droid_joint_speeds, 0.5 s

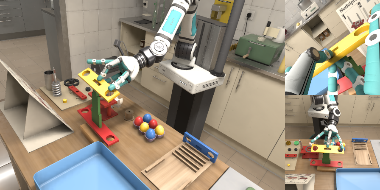R joints -30 17 107 -110 32 -59, 730 244 281, 94 -2 -33, -33 -6 -94, 9, tips 0 -12 147, 100 -32 140, 7 10 147, -7 10 146, -91 -30 144. Torso joints 629. Base. Camera 1022 882 657, -52 -68 -52, -83 56 9

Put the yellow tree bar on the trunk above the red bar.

[0.06, 0.03, 0.00, -0.14, -0.05, 0.16, 1.00, 0.000, 0.000, 0.000, 0.000, 0.000, 0.000, 0.000, 0.000, 0.000, -0.002, 0.000, 0.000, 0.002, 0.002, 0.001, 0.000, 0.000, 0.000, 0.000]
